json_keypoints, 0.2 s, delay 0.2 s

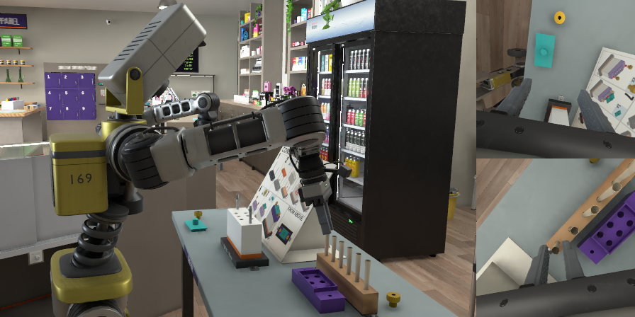R 505 -167 123, 21 -21 -96, -69 -72 1, 22. L 354 295 209, 0 -1 -100, 99 -16 0, 72. Base. Camera -147 -1109 479, 39 91 -16, 92 -40 1
{"right": {"points": [480.5, -141.9, 237.4, 519.7, -151.5, 122.4, 490.7, -181.7, 122.7]}, "left": {"points": [354.1, 295.5, 328.9, 399.8, 287.0, 209.1, 309.2, 302.1, 208.7]}, "base": [0.0, 0.0, 0.000]}

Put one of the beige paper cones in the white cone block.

{"right": {"points": [480.1, -142.2, 222.4, 519.6, -151.5, 107.5, 490.6, -181.7, 107.6]}, "left": {"points": [350.8, 370.1, 340.9, 396.3, 362.5, 221.0, 305.7, 377.5, 220.8]}}
